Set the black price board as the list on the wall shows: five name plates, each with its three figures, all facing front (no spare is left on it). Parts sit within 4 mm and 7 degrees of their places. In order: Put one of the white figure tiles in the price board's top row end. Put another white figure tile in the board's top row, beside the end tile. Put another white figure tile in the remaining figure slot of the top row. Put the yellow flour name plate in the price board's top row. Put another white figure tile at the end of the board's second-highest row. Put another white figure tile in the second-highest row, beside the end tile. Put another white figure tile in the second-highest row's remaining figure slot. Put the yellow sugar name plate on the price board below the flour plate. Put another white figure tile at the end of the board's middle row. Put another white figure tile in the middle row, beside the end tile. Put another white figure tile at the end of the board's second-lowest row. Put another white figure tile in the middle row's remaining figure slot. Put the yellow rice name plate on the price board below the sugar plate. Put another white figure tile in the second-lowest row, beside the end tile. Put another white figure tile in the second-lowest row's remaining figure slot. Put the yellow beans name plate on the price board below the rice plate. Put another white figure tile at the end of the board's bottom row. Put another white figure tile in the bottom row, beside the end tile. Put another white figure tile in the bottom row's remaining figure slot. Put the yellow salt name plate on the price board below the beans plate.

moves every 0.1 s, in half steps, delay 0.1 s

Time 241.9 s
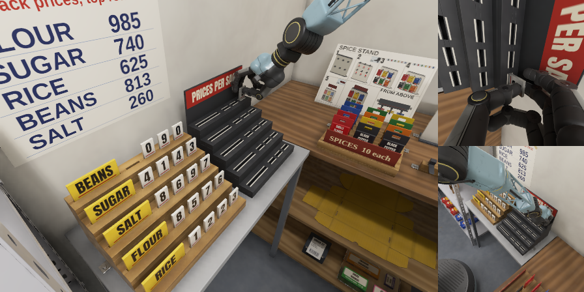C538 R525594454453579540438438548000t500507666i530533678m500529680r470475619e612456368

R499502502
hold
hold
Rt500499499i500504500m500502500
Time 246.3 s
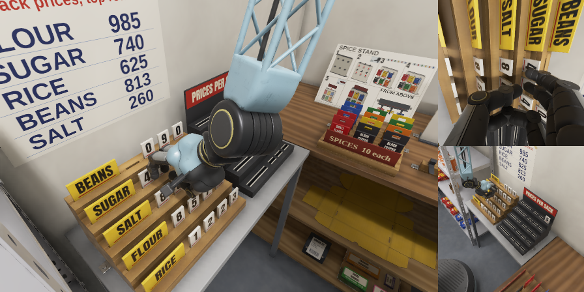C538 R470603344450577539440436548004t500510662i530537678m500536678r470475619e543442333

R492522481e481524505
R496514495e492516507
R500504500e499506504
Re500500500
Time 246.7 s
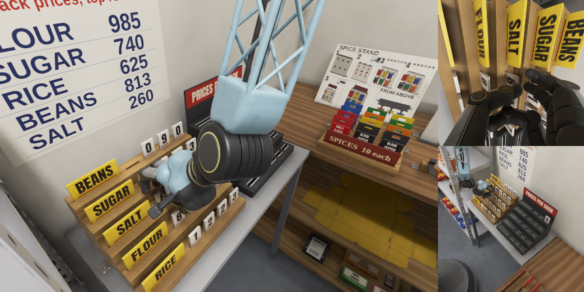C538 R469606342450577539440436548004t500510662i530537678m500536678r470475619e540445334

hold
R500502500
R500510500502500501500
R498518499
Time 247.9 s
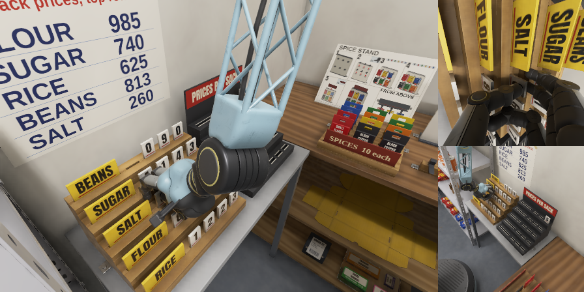C538 R468612342449577539440436547004t500510662i530537678m500536678r470475619e537451337

Ri500496500m500496501
Rm500497501
Rm500497501
Rm500496500
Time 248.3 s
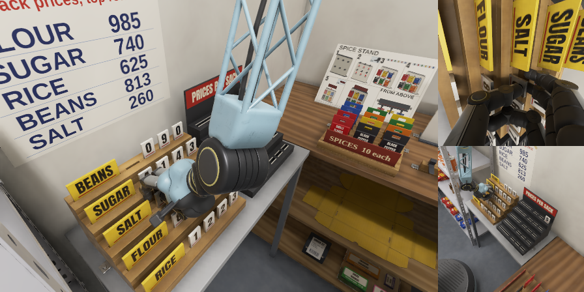C538 R468612342449577539440436547001t500510662i530533678m500534679r470475619e537451337

Rm500495500
Rm500495500
Rt500499501m500495500
Rt500498503m500495500
hold
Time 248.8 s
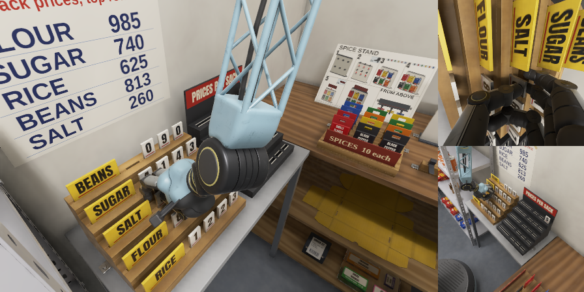C538 R468612342449577539440436547000t500509662i530533678m500531680r470475619e537451337

Rm500495499
Rt500499502
Rt500499501
R500498500
R500484500
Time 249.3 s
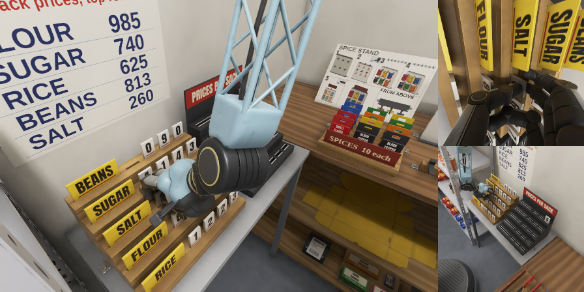C538 R468612342449577539440436547000t500507665i530533678m500530680r470475619e537451337

R501466498
R506444495
R516432495
R531426519e560430478
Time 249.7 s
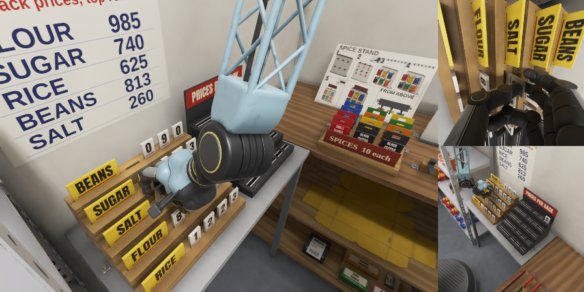C538 R470602341449576539440436547000t500507665i530533678m500529680r470475619e542440331

R545432547e578436494
R550454576
R550478592
R550492599502500497500
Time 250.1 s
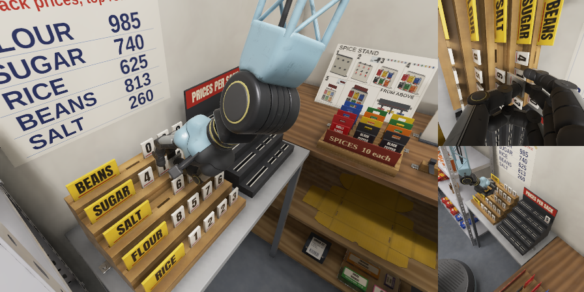C538 R481591358449577540440436547000t500507665i530533678m500529680r470475619e557431333

R550494602505500496500
R550494599507502498500e550502533
R549496601508502496500e547504531
R550498602509502495500
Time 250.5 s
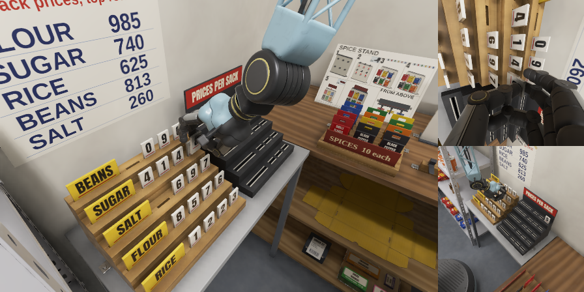C538 R490590377452576543438435545000t500507665i530533678m500529680r470475619e568431339

R550496599509502495500
R550494596509502495500
R550494599509502495500
R547496599509502495500
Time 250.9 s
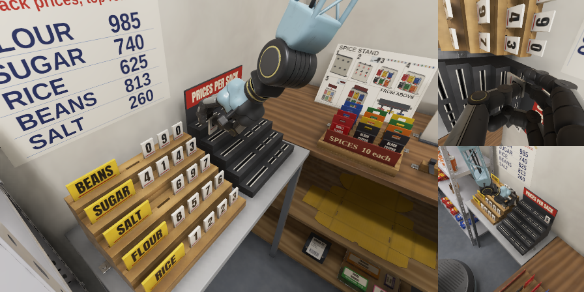C538 R501589398455575548436435541000t500507665i530533678m500529680r470475619e575432343

R550496599508502496500e539514528
R550496599508500496500e545516530
R552496600505500496500e545518530
R547494599504500498500e547520531
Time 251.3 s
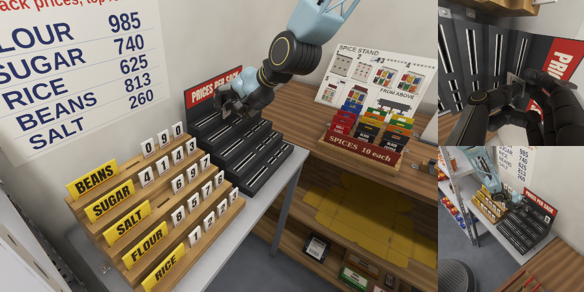C538 R513589422458574552434435538000t500507665i530533678m500529680r470475619e583435349

R547494597e550522533
R539498588e544524531
R525498572e535524527
R503502548e514522518
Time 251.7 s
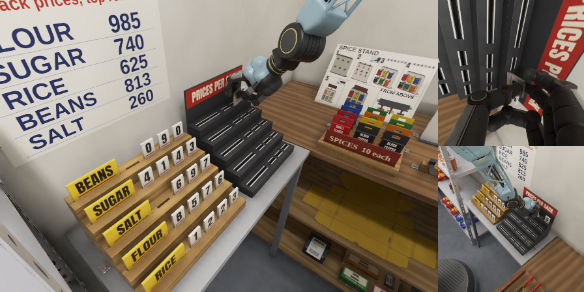C538 R520588438458574553434435538000t500507665i530533678m500529680r470475619e592440356

R490502530e494516511
R487504513e491510505
Re493504502
hold
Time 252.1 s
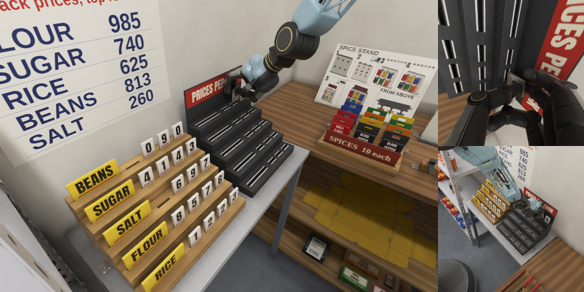C538 R518589442458574553434435538000t500507665i530533678m500529680r470475619e592443357

hold
hold
R496502502500502497500
R495504504498502493500
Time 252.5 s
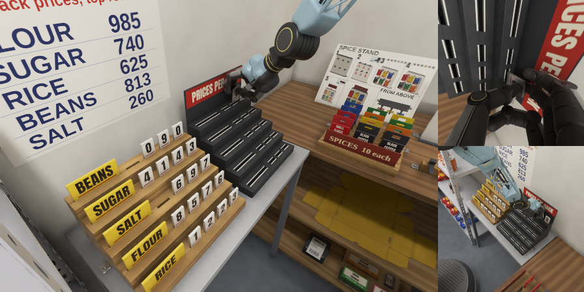C538 R518589443459574553434436538000t500507665i530533678m500529680r470475619e590442357

R490508503
R493510502
R496508499
R497504498
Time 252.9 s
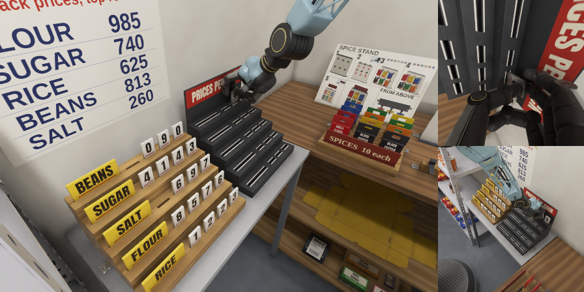C538 R517591443461576552432438539000t500507665i530533678m500529680r470475619e586443357

R496502495
R498502496
R500504500494500505500
R504506505487498510500
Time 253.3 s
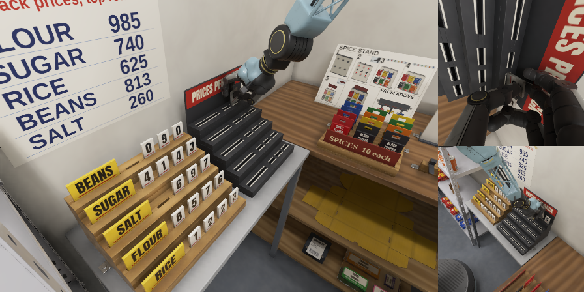C538 R516592442460576551433438540000t500507665i530533678m500529680r470475619e587444358

R509506512485498513500
R507508510486496512500
R502508507487496510500
R504508505488498509500
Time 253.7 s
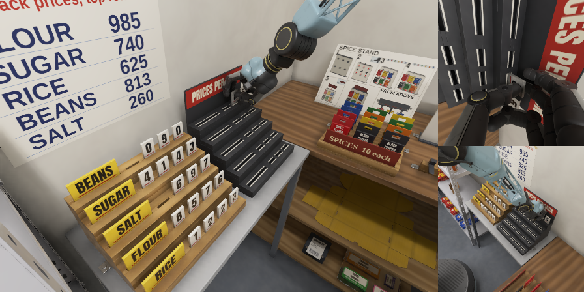C538 R517594444453578542438437546000t500507665i530533678m500529680r470475619e602450364

R504508505492500507500
R500508503
hold
hold
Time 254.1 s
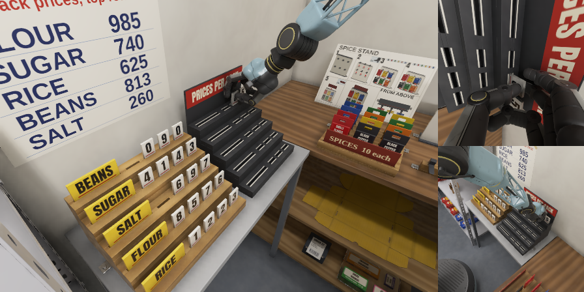C538 R517595445451577540439437548000t500507665i530533678m500529680r470475619e607454366

hold
hold
Rt500503497i500504500m500505500
Rt500504495
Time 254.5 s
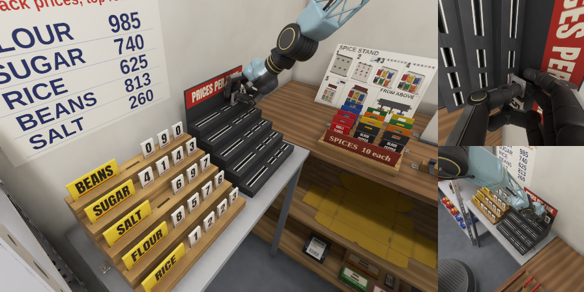C538 R517595445451577540439437548000t500507665i530533678m500530680r470475619e607454366

Rt500505494
Ri500503500m500505500
Rt500501500i500504500m500503500
Rt500499502i500505500m500501500
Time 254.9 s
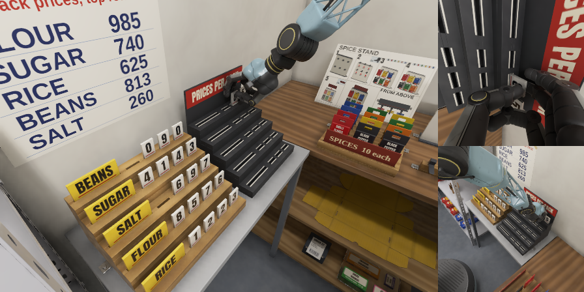C538 R517595445451577540439437548001t500511660i530536678m500536680r470475619e607454366

Ri500505500
Ri500505501
Rt500499501i500505501
hold
Ri500504501
Ri500503501
R499496502i500502500
R497476500i500501500
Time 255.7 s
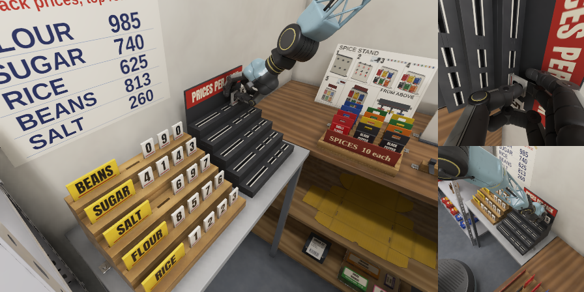C538 R518595445451577540439436547002t500510662i530537679m500535680r470475619e608454366

R498454496i500501499
R500450477i500501499
R494464455i500501499
R472482431m500500499
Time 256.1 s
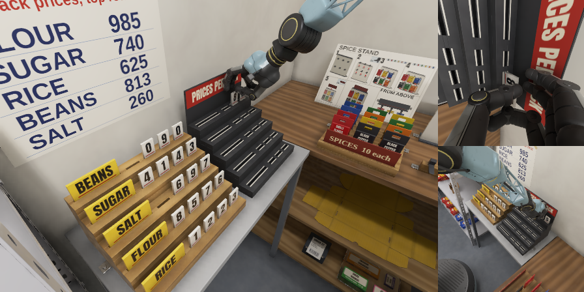C538 R517586440451577540439436547002t500510662i530537678m500535680r470475619e607446361

R449494415i500499501m500501499
R434500409i500499501
R430504411499498502500
R432506412e434482474
